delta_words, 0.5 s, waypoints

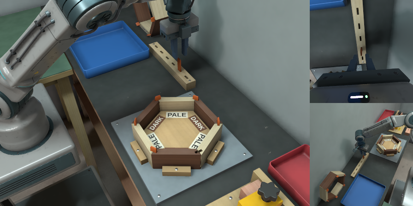R 44 562 842, 0 100 0, 90 0 44, 24. Camera 654, -4 68 73, 100 7 0

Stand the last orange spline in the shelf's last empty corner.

R down 3 away 3 tipaway 0
